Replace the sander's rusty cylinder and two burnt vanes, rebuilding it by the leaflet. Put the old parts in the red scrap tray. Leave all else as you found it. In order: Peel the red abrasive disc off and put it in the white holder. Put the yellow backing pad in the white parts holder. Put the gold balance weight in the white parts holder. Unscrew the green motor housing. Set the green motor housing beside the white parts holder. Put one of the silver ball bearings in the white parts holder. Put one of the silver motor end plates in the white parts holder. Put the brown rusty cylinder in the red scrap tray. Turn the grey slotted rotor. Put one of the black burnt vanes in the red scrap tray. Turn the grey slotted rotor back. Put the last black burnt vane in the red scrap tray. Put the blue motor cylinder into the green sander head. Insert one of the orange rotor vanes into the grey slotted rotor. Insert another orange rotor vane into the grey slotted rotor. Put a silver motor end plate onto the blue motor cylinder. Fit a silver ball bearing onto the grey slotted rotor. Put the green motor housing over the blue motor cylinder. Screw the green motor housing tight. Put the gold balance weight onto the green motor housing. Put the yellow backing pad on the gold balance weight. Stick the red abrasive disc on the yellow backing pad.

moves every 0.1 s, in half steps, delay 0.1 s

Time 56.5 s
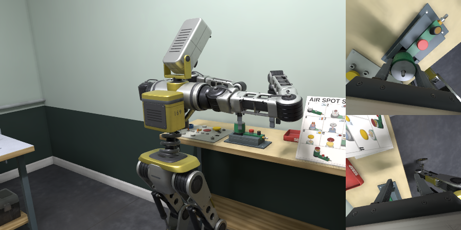C514 R609599569500600500433500426058e596563500 L583618631500600500492500400057e524553671

L500500500500386500500e503492497
L500500500500386500500
L500500500500386500500e498488499
L500500500500384500500
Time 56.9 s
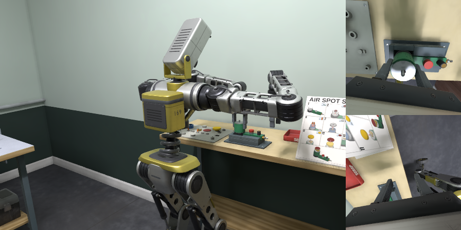C514 R609599569500600500433500426058e596562500 L583618631500600500572500430057e524552671

L500500500500384500500e501488496
L500500500500386500500
L500500500500388500500e501488496
L500500500500402500500
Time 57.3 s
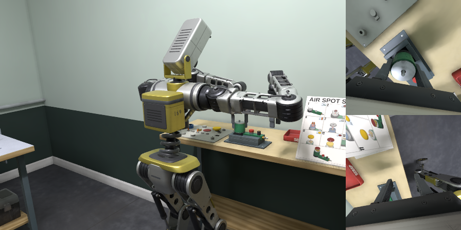C514 R609599569500600500433500426058e596563500 L583618631500600500599500511057e524549670

L500500500500424500510
L500500500500456500509
L500500500500490500500
L500500500500530500500e500500500
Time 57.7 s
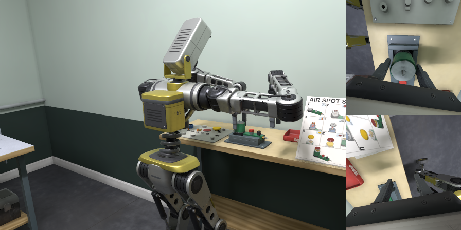C514 R609599569500600500433500426058e596562500 L583618631500600500577500563066e524547670

L500500500500564500500
L500500500500590500500
L500502500500606500500e500510503
L500500500500614500500
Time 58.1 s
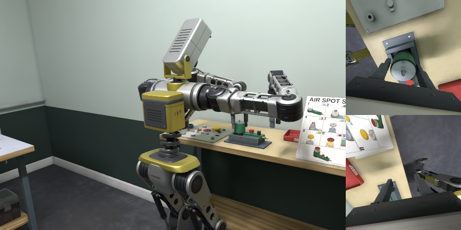C514 R609599569500600500433500426058e596562500 L583618631500600500597500525066e524549670

L500500500500616500500
L500500500500614500500e502510501
L500500500500614500500
L500500500500614500500
